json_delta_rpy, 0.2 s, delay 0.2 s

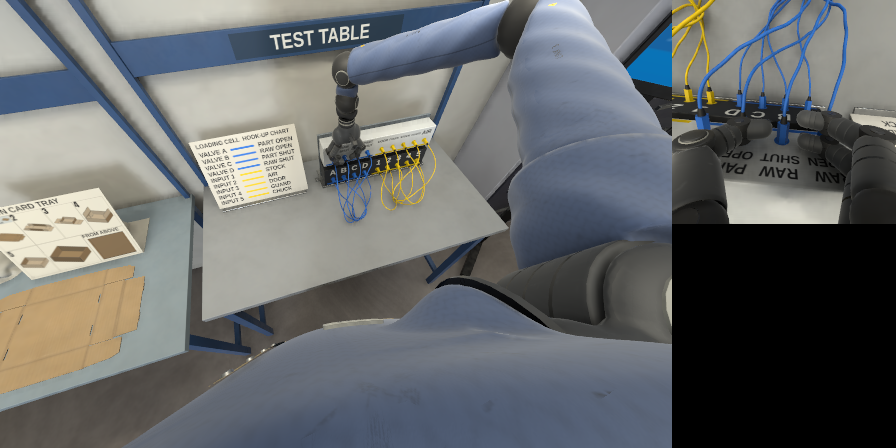R 836 -291 176, 3 -4 -100, -2 100 -4, 29, tips 0 -26 159, 15 24 160, -15 28 160. Base. Head -17 57. Camera 125 -28 850, 51 -16 -85, -29 -96 0

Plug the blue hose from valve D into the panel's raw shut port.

{"arm": {"position": {"x": -5.3, "y": -0.2, "z": 26.6}, "grip": 0.18}}
